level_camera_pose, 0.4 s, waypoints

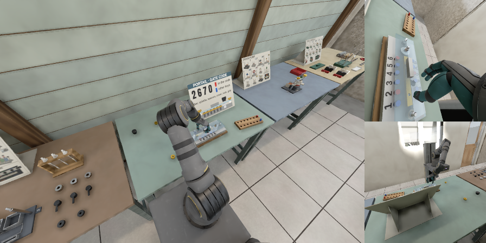R 133 664 534, -1 100 -1, 96 1 -27, 39, tips 12 14 104, 20 65 105, 5 65 106. Base. Camera 762, 0 74 68, 100 0 0
R533666384499600499596501473039t500500500i500500500m500500500 B500500500

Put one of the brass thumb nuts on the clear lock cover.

R527666379499600499597501525040
